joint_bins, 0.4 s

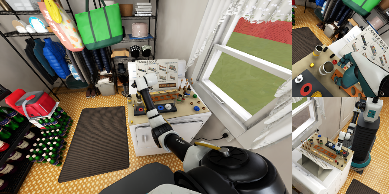R joints 36 5 88 1 -86 3, 602 -276 1044, 0 -3 -100, 100 -8 1, 37, tips 15 20 124, 24 73 125, 6 72 125, -10 40 66, -21 39 59. Torso joints 443. Base. Head -26 43. Camera 68 -40 1558, 66 -32 -69, -44 -90 0

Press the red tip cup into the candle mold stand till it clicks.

166 129 36 133 182 124 99 128 128 128 128 128 128 128 128 128 128 128 128 128 128 128 128 128 128 128 128 128
